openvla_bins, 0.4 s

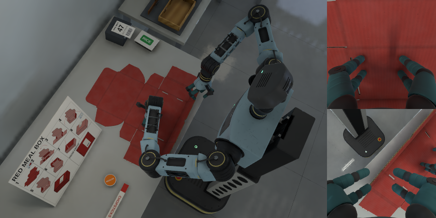R 174 -65 1660, -20 62 76, -92 16 -37, 42, tips 19 -29 113, 19 29 113, -19 29 113, -19 -29 113. L -64 56 1681, -12 37 92, 44 -81 38, 73, tips 19 45 131, 19 -44 131, -19 -43 131, -19 46 130. Base. Camera 1594, 11 -37 -92

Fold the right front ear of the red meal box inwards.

158 112 158 118 63 67 118 128 125 131 128 132 130 128 132 130 128 123 131 128 128 128 128 128 128 173 128 128 128 128 128 128 128 128 128 128 128 128 128 128 128
